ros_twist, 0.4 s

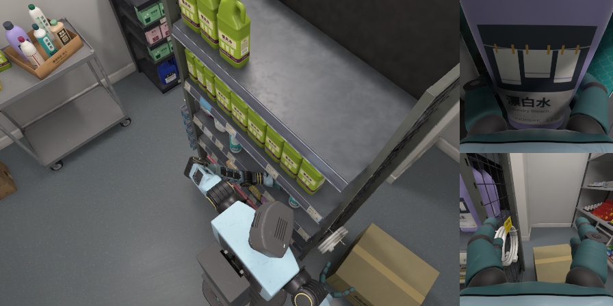R 292 -278 105, 100 1 0, 1 -100 0, 112, tips 19 -67 131, 19 67 130, -19 67 130, -19 -67 131. L 472 211 70, 80 -60 0, -60 -80 1, 103, tips 19 59 131, 19 -59 131, -19 -57 132, -19 57 132. Base. Camera -175 -181 1655, 28 39 -88, 77 -63 -3

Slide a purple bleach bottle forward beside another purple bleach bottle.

right_twist: {linear: {x: -0.001, y: 0.000, z: 0.000}, angular: {x: 0.00, y: 0.00, z: 0.00}}
right_gripper: {position: 0.112}
right_thumb: {thumb_x: 0.000, thumb_y: 0.000, thumb_z: 0.000}
right_index: {index_x: 0.000, index_y: 0.000, index_z: 0.000}
right_middle: {middle_x: 0.000, middle_y: 0.000, middle_z: 0.000}
right_ring: {ring_x: 0.000, ring_y: 0.000, ring_z: 0.000}
left_twist: {linear: {x: -0.215, y: -0.041, z: 0.002}, angular: {x: 0.01, y: -0.01, z: 0.39}}
left_gripper: {position: 0.088}
left_thumb: {thumb_x: 0.000, thumb_y: 0.000, thumb_z: 0.000}
left_index: {index_x: 0.000, index_y: 0.000, index_z: 0.000}
left_middle: {middle_x: 0.000, middle_y: 0.000, middle_z: 0.000}
left_ring: {ring_x: 0.000, ring_y: 0.000, ring_z: 0.000}
cmd_vel: {linear: {x: 0.000, y: 0.000}, angular: {z: 0.000}}
